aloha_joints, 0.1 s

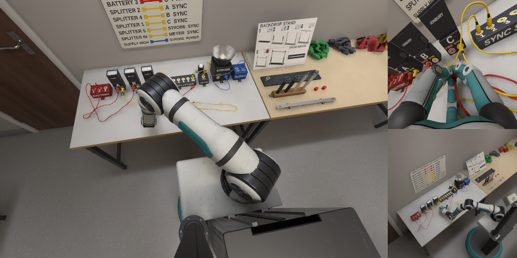R joints -41 71 88 -135 56 -19, 696 356 831, 95 4 -31, -31 -9 -95, 7, tips 0 -6 145, 9 -2 146, 11 9 144, -10 10 145, -9 -1 146. Torso joints 734. Base. Camera 4 179 1659, 44 -8 -90, -17 -99 0
[-0.713, 1.245, 1.539, -2.357, 0.983, -0.336, 0.04, 0.000, -0.006, 0.145, 0.009, -0.002, 0.146, 0.011, 0.009, 0.144, -0.010, 0.010, 0.145, -0.009, -0.001, 0.146, 0.734, 0.000, 0.000, 0.000]

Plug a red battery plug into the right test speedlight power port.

[-0.674, 1.362, 1.353, -2.371, 0.978, -0.332, 0.19, 0.000, 0.022, 0.122, -0.029, 0.009, 0.108, -0.014, -0.019, 0.112, 0.014, -0.020, 0.112, 0.031, 0.009, 0.106, 0.734, 0.000, 0.000, 0.000]
